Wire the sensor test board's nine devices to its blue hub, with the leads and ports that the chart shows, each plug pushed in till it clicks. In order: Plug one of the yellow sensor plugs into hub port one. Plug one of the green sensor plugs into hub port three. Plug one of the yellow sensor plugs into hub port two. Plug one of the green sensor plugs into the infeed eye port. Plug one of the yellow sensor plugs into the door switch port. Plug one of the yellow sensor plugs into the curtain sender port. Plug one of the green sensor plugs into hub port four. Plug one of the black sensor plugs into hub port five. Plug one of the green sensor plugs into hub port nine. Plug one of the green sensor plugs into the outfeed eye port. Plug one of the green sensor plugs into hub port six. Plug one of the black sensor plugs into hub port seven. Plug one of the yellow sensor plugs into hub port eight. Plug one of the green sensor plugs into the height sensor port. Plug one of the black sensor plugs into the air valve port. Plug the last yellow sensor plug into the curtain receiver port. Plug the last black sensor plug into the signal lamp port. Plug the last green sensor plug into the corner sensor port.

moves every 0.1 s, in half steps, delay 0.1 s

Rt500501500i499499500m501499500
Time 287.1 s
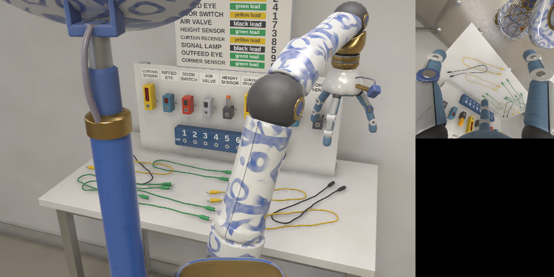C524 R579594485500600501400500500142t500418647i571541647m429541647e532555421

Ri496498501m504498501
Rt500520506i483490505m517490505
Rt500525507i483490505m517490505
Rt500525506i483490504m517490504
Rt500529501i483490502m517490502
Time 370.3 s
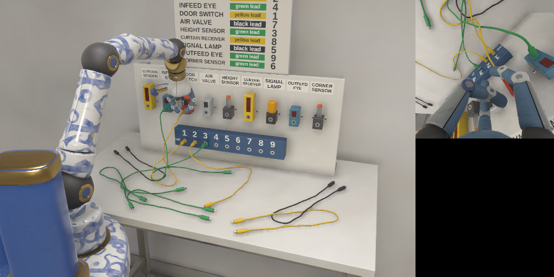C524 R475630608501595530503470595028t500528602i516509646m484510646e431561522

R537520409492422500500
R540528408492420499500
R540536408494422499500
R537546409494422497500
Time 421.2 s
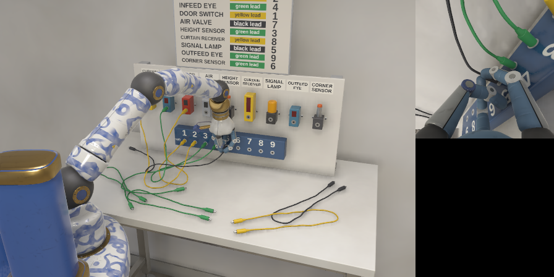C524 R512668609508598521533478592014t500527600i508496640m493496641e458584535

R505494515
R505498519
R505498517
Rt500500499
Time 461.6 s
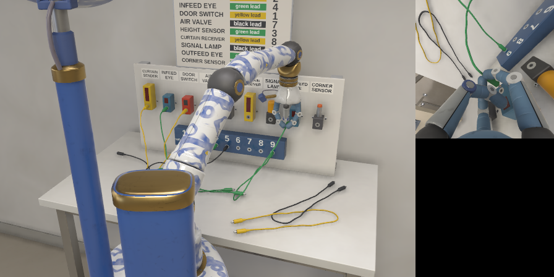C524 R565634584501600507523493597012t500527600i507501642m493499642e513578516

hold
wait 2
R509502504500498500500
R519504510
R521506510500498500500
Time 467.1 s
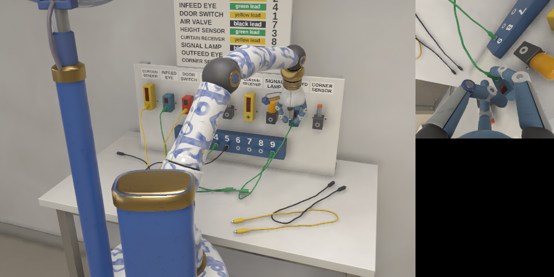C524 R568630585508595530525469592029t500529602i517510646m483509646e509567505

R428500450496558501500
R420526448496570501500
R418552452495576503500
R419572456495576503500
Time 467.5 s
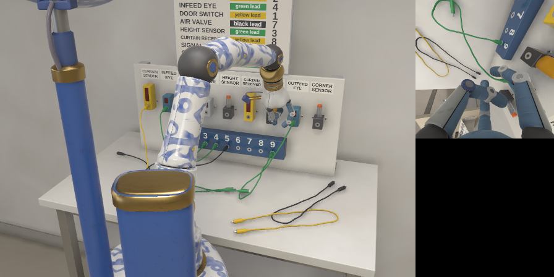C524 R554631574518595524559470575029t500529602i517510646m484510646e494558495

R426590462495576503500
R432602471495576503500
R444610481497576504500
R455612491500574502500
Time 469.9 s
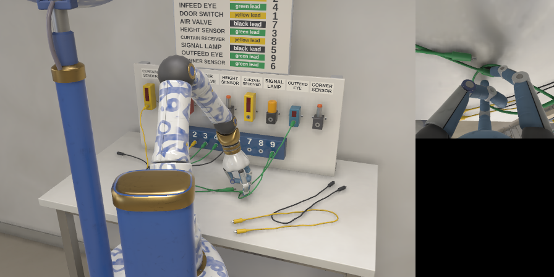C524 R527685564523597495595476480029t500529602i517510646m484510646e481569516

hold
hold
hold
R500504500
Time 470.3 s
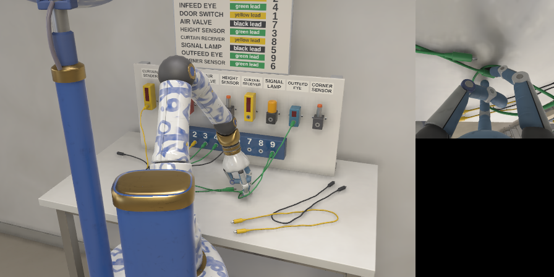C524 R527686564523597495595476480029t500529602i517510646m484510646e481569517

R500506500
R500508500
R500506500
R500506500
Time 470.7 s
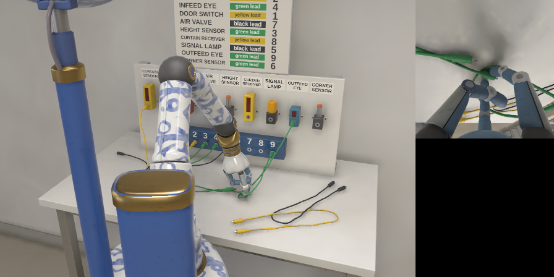C524 R527687564523597495595476480029t500529602i517510646m484510646e481570517

R500500500i500499501
Rm500500501
hold
Ri499498501
hold
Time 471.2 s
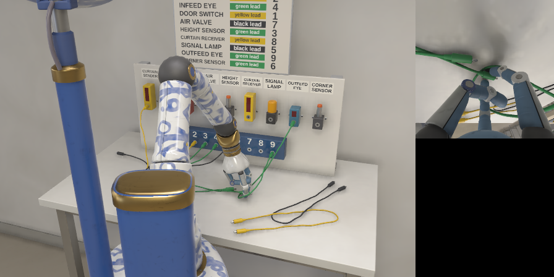C524 R527687564523597495595476480028t500529602i517510647m484510647e481570517

hold
R500500498i500498500m500500499
R500498498i501498499
Ri501499498
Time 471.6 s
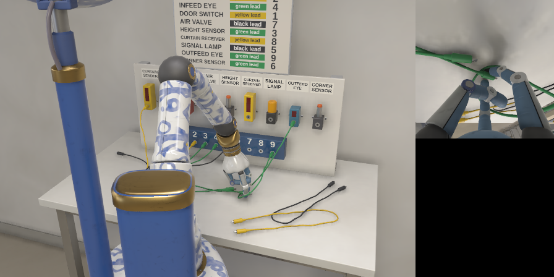C524 R527687564523597495595476480028t500529602i516509648m484510647e481570517

hold
Ri500501500
hold
Ri492497501m507496501
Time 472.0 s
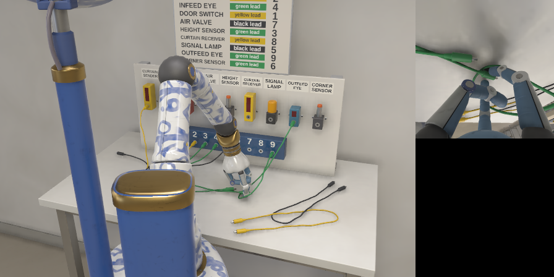C524 R527687564523597495595476480028t500529602i517508646m484510646e481569517

Ri487494495m512493495
Ri487493494m513493495
Ri485492491m515492491
Ri484494491m515494491
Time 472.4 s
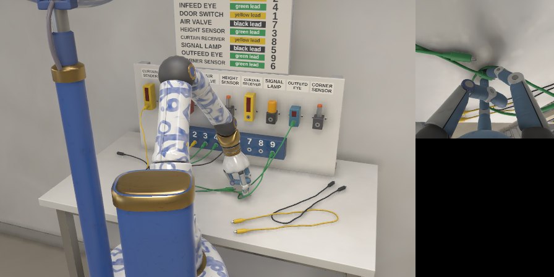C524 R527687564523597495595476480020t500529602i512505645m488505646e481569517

Ri483497491m516495491
Rm515498492
Rt500499499i484499492
hold
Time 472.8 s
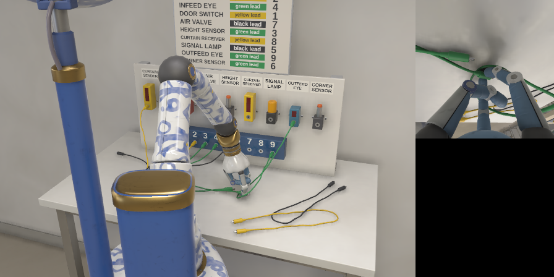C524 R527687564523597495595476480018t500529602i511502644m489502645e481569517

hold
R500496500
R498492500
R495488495500502500500
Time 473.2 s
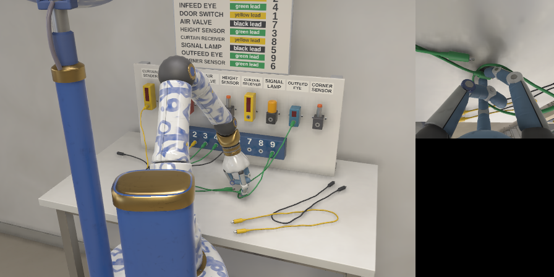C524 R527686564523597495595476480017t500528601i511502644m489502645e481569517

R490486488500508500500
R484484477500514500500
R478486465498520500500
R470492456498526500500
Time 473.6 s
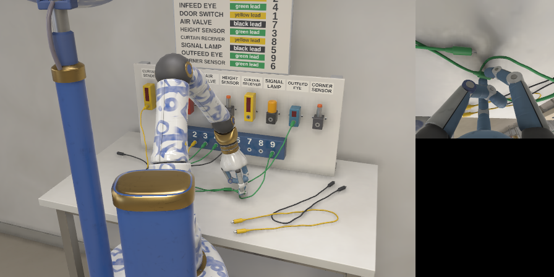C524 R525683561523597494593476473017t500528601i511502644m489502645e479567514

R467496451500530500500
R465498449500532500500
R465500449498530500500
R468504455498526500500
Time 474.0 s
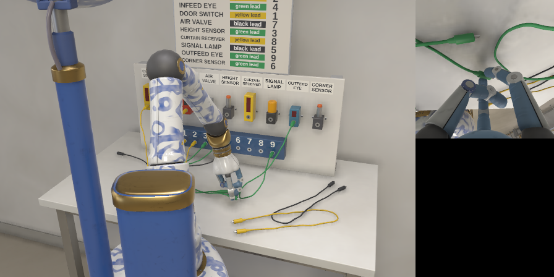C524 R518682550521597489586476454017t500528601i511502644m489502645e475564509

R474508465498522500500
R482512474498516500500
R489516484498510500500
R495514493
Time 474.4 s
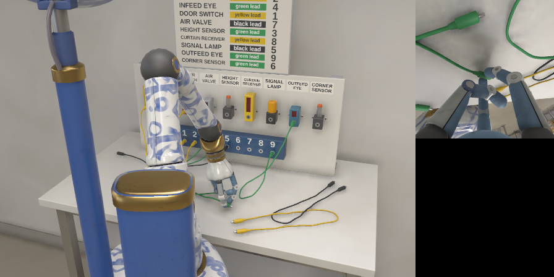C524 R513684544520597485578475443017t500527601i511502644m489502645e472562506

R500510498500502502500
R500506500
hold
hold
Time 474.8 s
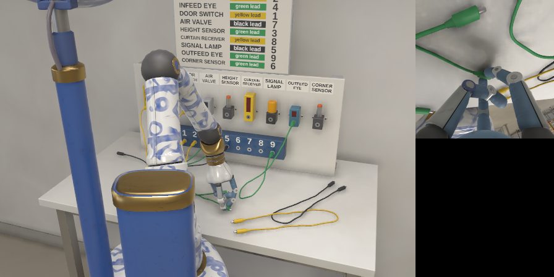C524 R512687543519597485578476442017t500528601i511502644m489502645e472563508

hold
Ri503503499m496503499
Rt500501501i507504499m493504499
Rm493504499
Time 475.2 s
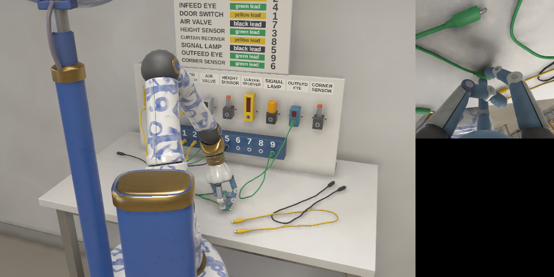C524 R512686543519597485578476442019t500528601i512502644m487503644e472563508

Ri507504499m493505499
Rt500500498i505505502m497504502
Rt500499498i501504503m500503503
Rt500499498i499503503m503501503
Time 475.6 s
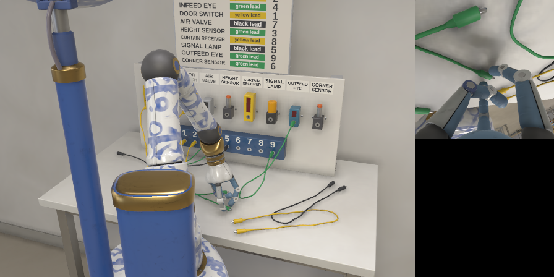C524 R512686543519597485578476442031t500528601i519508644m480509644e472563508

hold
Ri498500501
Rt500500501
hold
Rt500501502m500501500
R500498500t500501502
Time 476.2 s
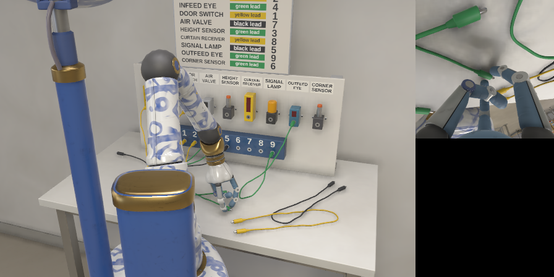C524 R512686543519597485578476442028t500528601i517509647m483509646e472563508

R500490500
R498480500
R487468493
R472458487500502500500
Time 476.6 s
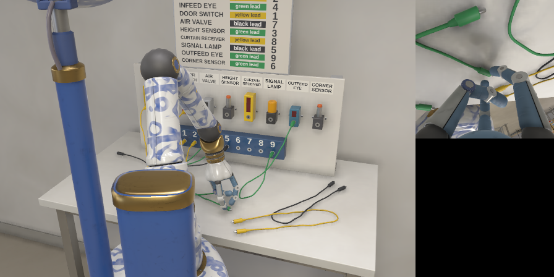C524 R512684543519597485578476442029t500529602i517509647m483510646e472562506

R446460474500504500500
R420470462500506500500
R395484454
R383496449498504500500
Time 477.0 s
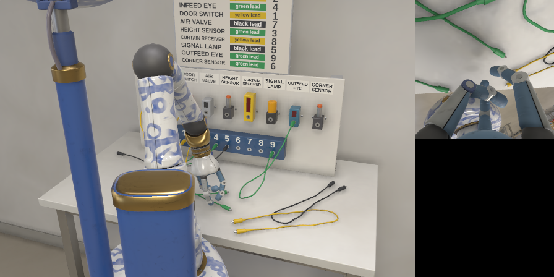C524 R501677538519597486576476440029t500529602i517509647m483510646e470557494

R387500452498504500500
R402500461498504500500
R428500470498504502500
R453500481498504502500
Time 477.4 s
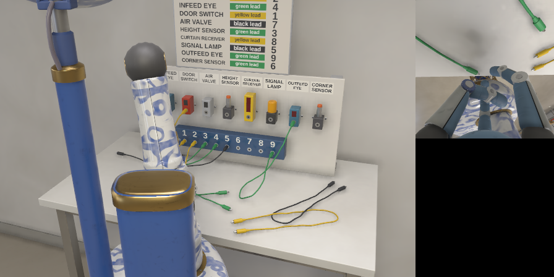C524 R476676528519597485574475438029t500529602i517509647m483510646e467554485

R477500492
hold
hold
hold
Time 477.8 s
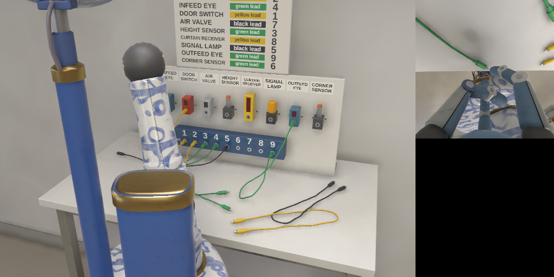C524 R472676527519597484573475437029t500529602i517509647m483510646e466554483

hold
hold
hold
R493510505
R486520512502500500500
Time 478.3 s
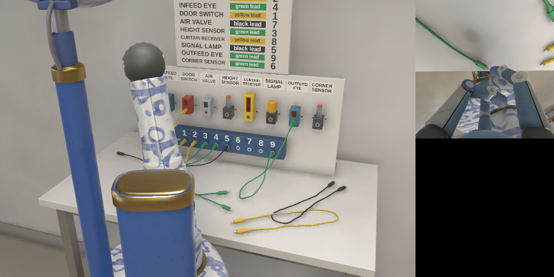C524 R472676527518597484573476437029t500529602i517509647m483510646e466554484

R481534517
R481540515
R486536510
R495524503
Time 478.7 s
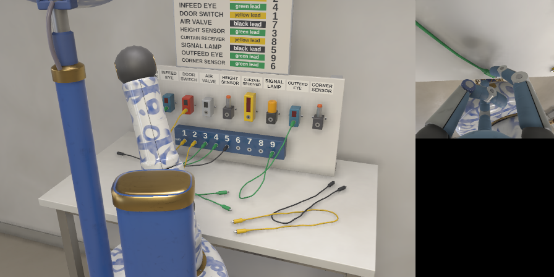C524 R468683529519597484573476437029t500529602i517509647m483510646e460557490

hold
R500502500
hold
R500500500
hold
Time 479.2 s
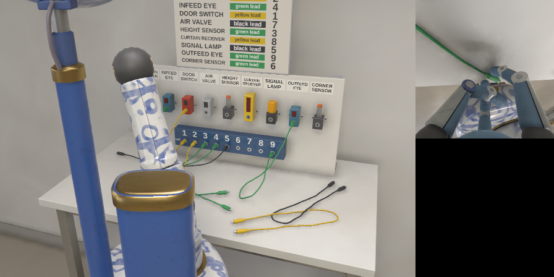C524 R468686530518597484574476437029t500529602i517509647m483510646e458558492

R500502500
R500504500
R500504500
R500504500
R500504500
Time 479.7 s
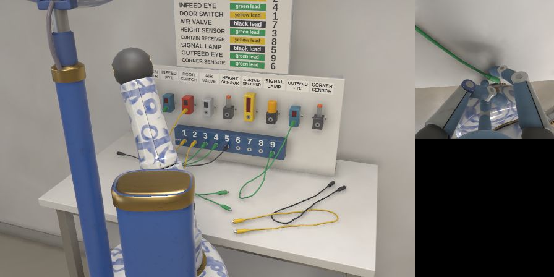C524 R468687530518597484573476437029t500529602i517509647m483510646e458559493

R500504500
R500504500
R500500500
hold
Ri499500500
hold
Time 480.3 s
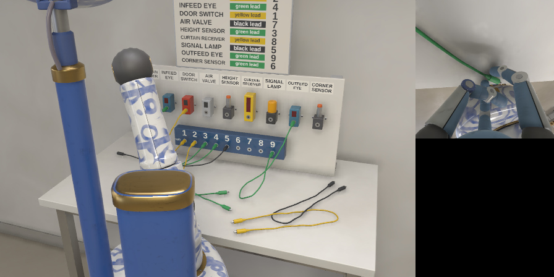C524 R468687530518597484573476437029t500529602i517510647m483510646e458559493

Ri499500501
hold
R500498500500502500500i500500501
R500498498
Ri501500499
hold
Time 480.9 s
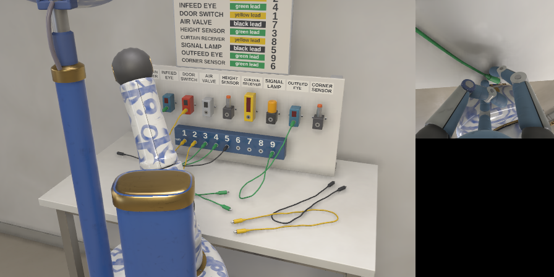C524 R468687530518597484573476436028t500529602i516510647m483510646e458559493

hold
hold
Ri490494497m510494497
Ri485492492m514491492
Ri485492492m514491492
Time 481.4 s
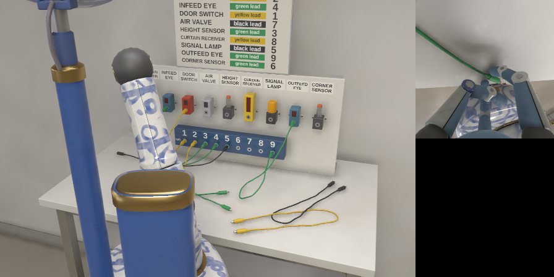C524 R468687530518597484573476436027t500529602i515509646m485509646e458559493

Ri486492491m514492491
Ri486494490m515495490
Ri485496490
Rt500499499m514499492
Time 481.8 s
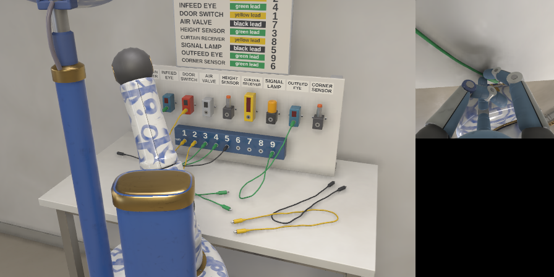C524 R468687530518597484573476436014t500529603i508501642m492500641e458559493

Rt500499497
Ri486499492
hold
hold
R502490500
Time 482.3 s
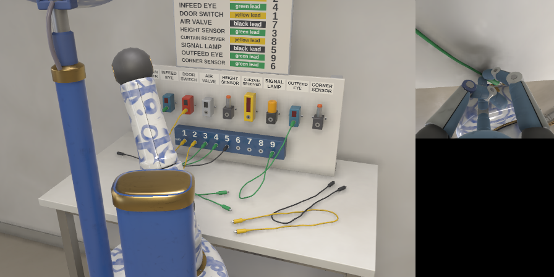C524 R468687530518597484573476436013t500528600i507500641m492499641e458559493

R502480500
R506466503500494500500
R508456510500484500500
R519450520500468502500
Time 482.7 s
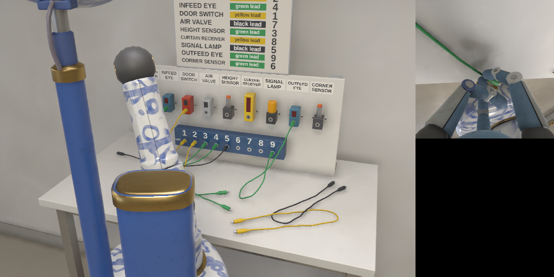C524 R468683530518597485574476437013t500528599i507500641m492499641e460557490

R528452534502454502500
R537462550501442504500
R543474561501434504500
R550482570501430504500
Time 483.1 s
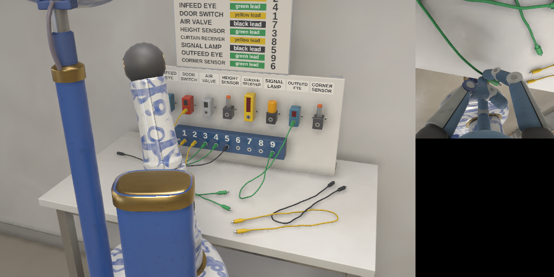C524 R474673537520598492590479462013t500528599i507500641m492499641e467554485

R551484573501430504500
R553484575501430504500
R555484577501428504500
R554482579499428504500
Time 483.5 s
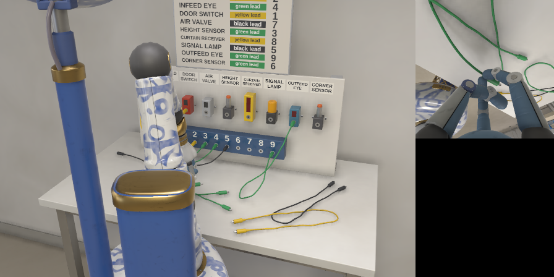C524 R484669552518598502598482511013t500528599i507500641m492499641e470555489

R554482579499428504500
R556482582499428504500
R556480582499428504500
R555478584499428504500
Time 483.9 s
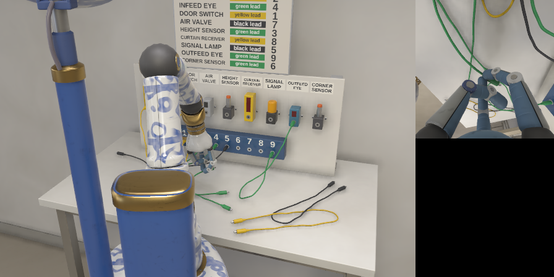C524 R494666567513599508583485553012t500528600i507500641m492499641e474558498

R555476584497430504500
R554480581497436504500
R549488576500444502500
R539498564500458502500
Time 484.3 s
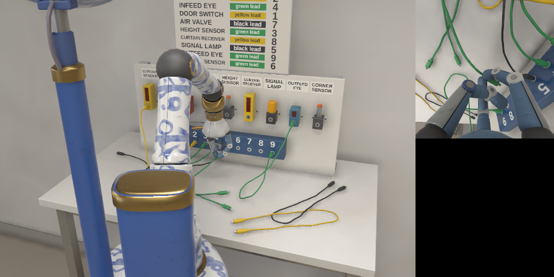C524 R508661586505599510543489590013t500528599i507501641m492499641e483564509

R529506552500472500500
R518512536
R508512520502496500500
hold
